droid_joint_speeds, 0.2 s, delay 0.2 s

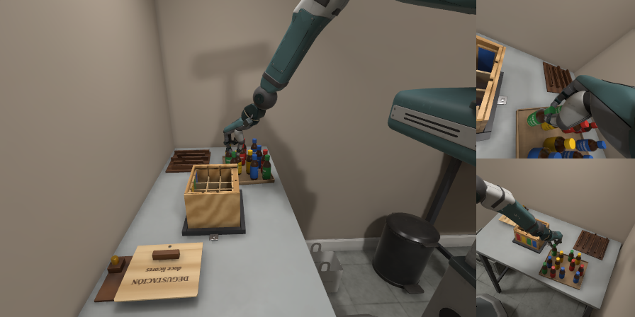R joints -51 62 87 -6 0, 451 511 925, 0 0 -100, 63 78 0, 7, tips 15 31 124, 16 61 125, 6 44 68. Torso joints 810. Base. Camera -320 537 1254, 91 -5 -42, -6 -100 -1

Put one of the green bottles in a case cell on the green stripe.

[-0.14, -0.44, 0.20, 0.25, -0.01, 1.00, 0.000, 0.000, 0.000, 0.000, 0.000, 0.000, 0.000, 0.000, 0.000, 0.000, 0.000, 0.000, 0.00]
